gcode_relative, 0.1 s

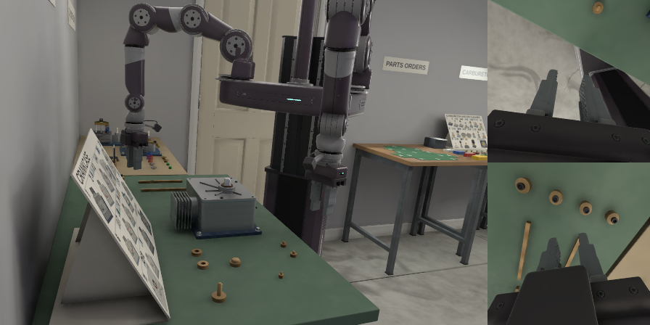R 218 -485 79, -1 1 -100, -17 -99 -1, 28. L 245 217 101, 0 0 -100, -39 -92 0, 32. Base. Camera 1172 485 426, -85 -47 -23, -50 86 8

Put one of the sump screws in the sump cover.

T1 G91 G1 X-3.4 Y-18.9 Z-4.6 A0.0 B0.0 C0.5 S28.3
